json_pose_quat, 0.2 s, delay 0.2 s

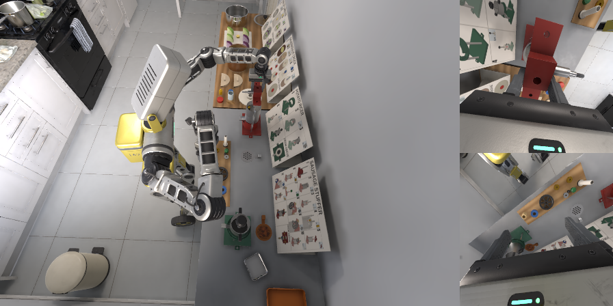R 261 -119 380, 0 0 -100, 50 87 0, 110. L 553 273 322, 0 0 -100, -99 14 -1, 44. Base. Camera 278 -566 1161, 8 47 -88, 99 -11 3
{"right": {"position": [0.261, -0.119, 0.380], "rotation": [0.000, -0.258, -0.966, -0.002], "gripper": 0.110}, "left": {"position": [0.553, 0.273, 0.322], "rotation": [0.001, -0.655, 0.756, -0.003], "gripper": 0.044}, "base": [0.000, 0.000, 0.000]}

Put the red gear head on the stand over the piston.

{"right": {"position": [0.260, -0.120, 0.380]}, "left": {"position": [0.553, 0.273, 0.297], "rotation": [0.000, -0.655, 0.756, -0.004], "gripper": 0.034}}
